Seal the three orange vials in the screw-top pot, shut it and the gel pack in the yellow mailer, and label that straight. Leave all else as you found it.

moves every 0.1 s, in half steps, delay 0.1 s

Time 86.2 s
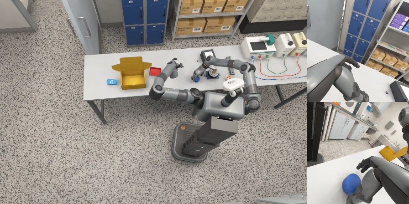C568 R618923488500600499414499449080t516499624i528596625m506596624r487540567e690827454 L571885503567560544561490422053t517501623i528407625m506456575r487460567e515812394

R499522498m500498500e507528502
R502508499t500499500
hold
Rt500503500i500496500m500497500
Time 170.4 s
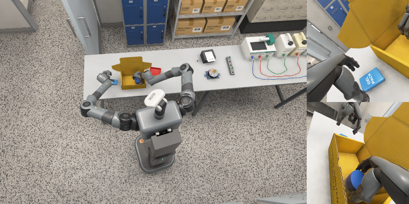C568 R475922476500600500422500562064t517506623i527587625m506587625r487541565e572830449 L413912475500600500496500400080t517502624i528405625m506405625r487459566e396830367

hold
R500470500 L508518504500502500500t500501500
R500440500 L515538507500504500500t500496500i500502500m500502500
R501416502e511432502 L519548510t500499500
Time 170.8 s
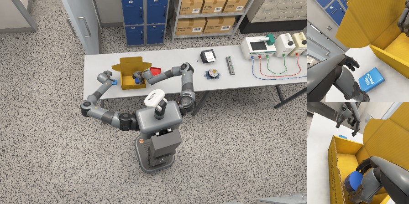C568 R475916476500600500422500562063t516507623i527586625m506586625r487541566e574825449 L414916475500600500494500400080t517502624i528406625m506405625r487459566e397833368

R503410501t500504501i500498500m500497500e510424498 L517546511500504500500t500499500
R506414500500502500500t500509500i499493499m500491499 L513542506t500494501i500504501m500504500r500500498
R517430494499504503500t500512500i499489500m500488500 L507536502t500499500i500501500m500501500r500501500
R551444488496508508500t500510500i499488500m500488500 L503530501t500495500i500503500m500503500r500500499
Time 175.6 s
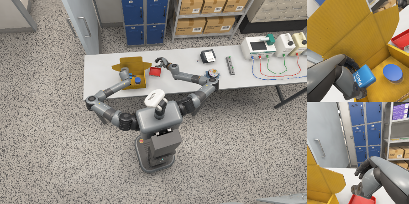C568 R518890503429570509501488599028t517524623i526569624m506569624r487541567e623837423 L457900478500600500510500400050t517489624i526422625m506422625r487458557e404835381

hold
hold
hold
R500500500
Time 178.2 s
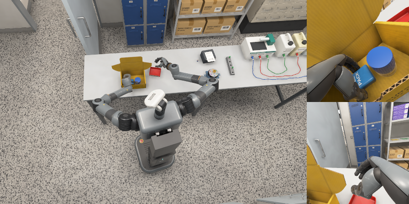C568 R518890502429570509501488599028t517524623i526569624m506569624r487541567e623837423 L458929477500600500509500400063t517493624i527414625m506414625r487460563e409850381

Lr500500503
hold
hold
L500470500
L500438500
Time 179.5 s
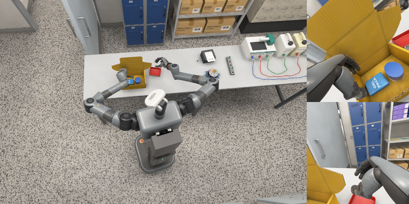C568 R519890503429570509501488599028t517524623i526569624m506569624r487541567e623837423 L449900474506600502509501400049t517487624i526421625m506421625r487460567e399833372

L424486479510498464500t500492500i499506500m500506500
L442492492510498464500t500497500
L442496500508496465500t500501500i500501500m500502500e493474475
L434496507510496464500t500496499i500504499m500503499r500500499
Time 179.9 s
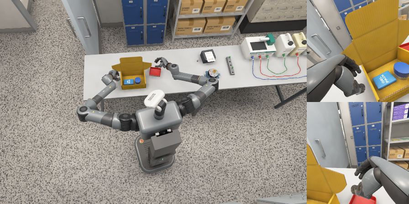C568 R518889502429570509501488599028t517524623i526569624m506569624r487541567e623837423 L432896469533594510512507401030t517477624i526430625m506431625r487460567e393826356

L432494517510496469500t500498500i500501500m500500499r500500501e499490498
L437492525509498471500r500500501e502522506
L448488538509500471500m500499500r500500501e507552512
L454480560509498471500e515564535
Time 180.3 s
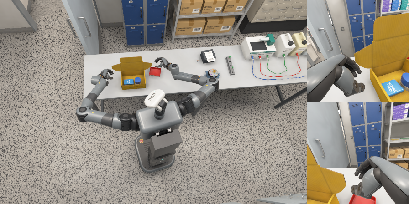C568 R518890502429570509501488599028t517524623i526569624m506569624r487541567e623837423 L418894475553583518517510402028t517475624i526431625m506431624r487460567e393830357

L463476573509498473500r500500499
L481478569507498478500
L491488550503498486500
L496492525
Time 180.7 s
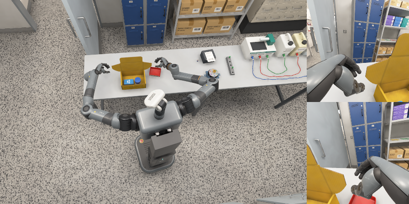C568 R518890503429570509501488599028t517524623i526569624m506569624r487541567e623837423 L412889489567571523520512403028t517475624i526431625m506431624r487460567e398840369

hold
L499498498
hold
hold
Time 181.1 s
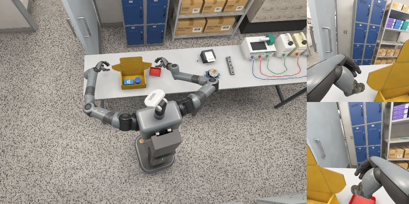C568 R518889502429570509501488599028t517524623i526569624m506569624r487541567e623837423 L412888491568570523521512403028t517475624i526431625m506431624r487460566e399840369

hold
hold
R480490497t500501500 L515488501502498499500t500499500i500501500m500501500
R459480494t500504500m500499500 L531478503501496497500t500496500i500504500m500502500
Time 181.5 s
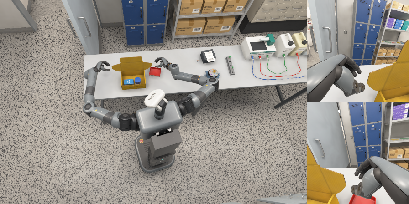C568 R518890503429570509501488599028t517524623i526569624m506569624r487541567e622837424 L412888491568570523521512403028t517475624i526431625m506431624r487460566e398840369

R450480493t501509499i500497500m500496499r500500498 L538478505t500497499i500502499m500501500
R450490493t500503500i500496500m500497500r500499500 L538488505t501492498i500504499m500503499r500500499
R453494494t500504500i500498500 L539496507t500499500i500501500m500500501r500500501
R462498495t500498500i500499500r500500501 L534500506t500495499i500503499m500502499r500500499e500486504
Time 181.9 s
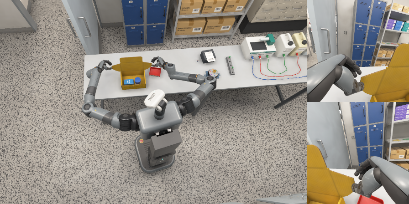C568 R507886501429570509501488599019t517530623i525566624m506566624r487540566e617838429 L420884492568569524522512403020t517470623i525435624m506433624r487460566e398837368

R478500498t500502500i500499500m500499500 L520500503t501492498i500505499m500504499r500500497
Rt500498500 L506498500t500502500i500500501m500502500r500500501
Lt500500501i500499500m500501500r500500501
Rt500501500i500498500m500498500 Lt500496499i500502499m500503499r500499498
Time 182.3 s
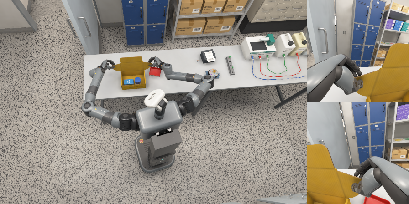C568 R503886501429570509501488599018t517530623i525565624m506565624r487540567e615839430 L424884493568569524522512403012t518465622i525438624m506436624r487460565e397836369

Rt500504500i500496500m500496500 Lt501488497i500506498m500505498r500500497
Rm500496500 Lt500501501i500500501m500500501r500500501
Rt500504500i500496500m500496500 Lt499502502i500500502m500502502
Rt500503500i500496500m500496500 Lt499508503i500500502
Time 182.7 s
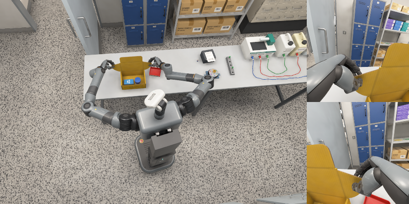C568 R503886501429570509501488599012t517532623i525562624m506561624r487540567e615839430 L424884493568569524522512403008t518463622i525439624m506438623r487460565e398836369

Rt500503500i500496500m500496500 Li500504500m500504500
Rt500503500i500496500m500495500 Lt500503500i499506500m500505500
Rt500503500i500496500m500495500 Li499506500m500505500
Rt500504500i500496500m500495500 Li499506500m500505500
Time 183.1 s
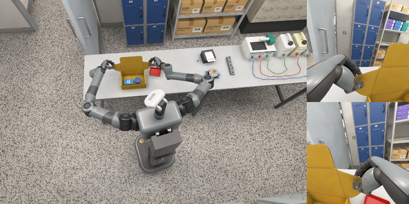C568 R503886501429570509501488599005t517535623i524558624m506557624r487540567e615839430 L424884493568569524522512403011t517469624i525442625m506441625r487460567e397836369

Ri500495500m500496500 Li500505500m500505500
Rt500502499i500499499m500499499 Lt500495499i500503499m500502499
Rt501507497i500497498m500497497r500500498 Lt501488497i500505497m500504497r500500498
Rt501514495i500496498m500494497r500500497 Lt502482495i499508496m500506496r500500497
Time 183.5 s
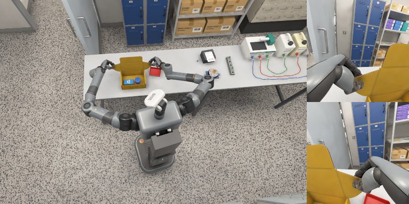C568 R503886501429570509501488599001t517537624i524554624m506554625r487540567e615839430 L424884493568569524522512403003t517467623i524448625m506447624r487460567e397836369

Rt501515495i500494498m500493497
R500498500t501513495r500500497 Lt501487496r500500497
Rt502513495i499493497m500492496r500500497 Lt501488496i499508497r500500497
hold
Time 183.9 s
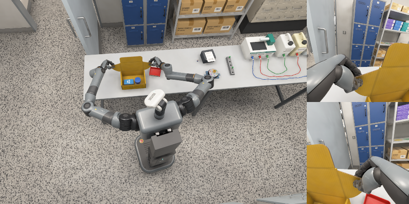C568 R503886501429570509501488599000t517539623i524554624m506554624r487540563e615839430 L424884493568569524522512403000t517463623i524448624m506448623r487460563e398836369

Rr500500497 Lr500500497
hold
R499498498498504501500 L501498497498496501500
R500498487494516502500r500501497 L501498491494484500500r500499497
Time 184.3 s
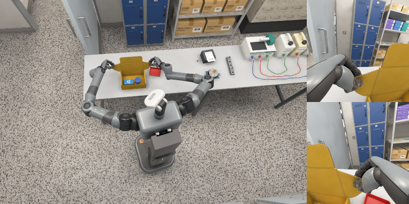C568 R503886501429570509501488599000t517539623i524553624m506553624r487540560e615839430 L424884493568569525523512403000t517463623i524448624m506448623r487460560e398836369

R499498479490526502500e497500503 L499500481489472500500
R500498477489528500500 L499500479491470499500
R499498479491524499500 L505498479492476496500
R498500484492520501500t502514495i500495498r500501499 L508500482493480494500t502488496m500507497r500499499
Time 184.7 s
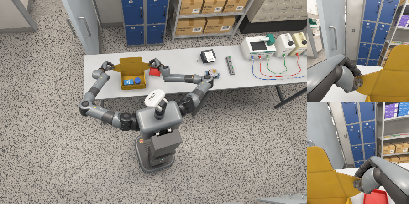C568 R503886497431570517518495598000t517538623i524553624m506554624r487541557e614840431 L424884490564571531539506408000t516463623i524449624m506447624r487459557e395825366

R494500483491524503500 L511504483492476495500
R489500476489530504500 L515502482489470493500
R486498473487532505500e471518515 L518500480491466493500
R481498473488532507500e466520517 L523500481492466490500
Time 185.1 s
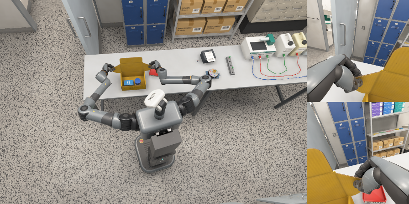C568 R503886493434570526540503592000t516539623i524553624m506554624r486542556e610843433 L426884485560570539558496419000t516463623i524449624m506447624r486458556e394832358

R480500475488534509500 L525500482491466488500
R478500476488534509500 L526502484491466488500
R477500479490534508500e451554505 L527502488493466488500
R478502480491534510500e445568497 L527502488493466488500
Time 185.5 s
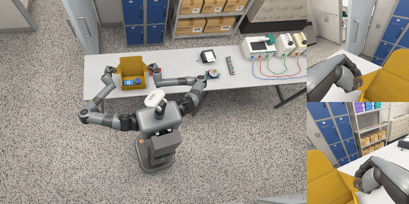C568 R500886489437569536559512580000t516539623i524553624m506553624r486542556e604848435 L430884481555569547574487434000t516463623i524449624m506448623r486458556e394836355

R477502483492534512500e442570492 L528502490495466487500
R475502484492534512500e436566488 L529504491495466487500
R472504487492534514500e430564483 L530504495497466486500
R471504490495534515500e428560480 L530502495499466485500t503486495i499506497m500504498
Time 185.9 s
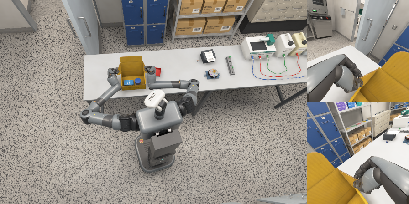C568 R495886485443567548577523559000t517538623i524553624m506553624r486542556e589865433 L436884479547565559587475457000t517464623i524449624m506449623r486458556e396843357

R472504489497534510500e423554477 L530504495500468489500
R471506490500534504500e418544475 L531504497502468495500
R474512482504528500500e430538473 L528510490506474500500
R481518473508518497500e451538467 L524520478513482506500e521556494
